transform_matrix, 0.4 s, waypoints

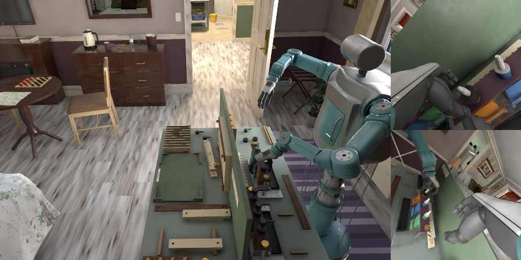R 437 -153 341, 14 16 -98, 63 74 21, 50, tips 15 14 125, 22 80 125, 4 79 126. L 503 173 137, 0 -1 -100, -100 -1 0, 70, tips 14 -4 124, 21 -89 125, 4 -89 125. Base. Camera 820 1215 1050, 1 -84 -54, -100 0 -2
right matrix: -0.761 0.633 0.141 0.437 0.649 0.744 0.160 -0.153 -0.004 0.213 -0.977 0.341; gripper: 0.050; thumb: 0.015 0.014 0.125; index: 0.022 0.080 0.125; middle: 0.004 0.079 0.126
left matrix: 0.009 -1.000 0.001 0.503 -1.000 -0.009 -0.007 0.173 0.007 -0.001 -1.000 0.137; gripper: 0.070; thumb: 0.014 -0.004 0.124; index: 0.021 -0.089 0.125; middle: 0.004 -0.089 0.125
base: 0.000 0.000 0.000

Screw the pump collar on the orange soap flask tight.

right matrix: -0.761 0.633 0.141 0.437 0.649 0.744 0.160 -0.153 -0.003 0.213 -0.977 0.341; thumb: 0.015 0.014 0.124; middle: 0.004 0.079 0.125
left matrix: 0.005 -1.000 0.001 0.482 -1.000 -0.005 -0.005 0.150 0.005 -0.001 -1.000 0.138; thumb: 0.015 -0.004 0.124
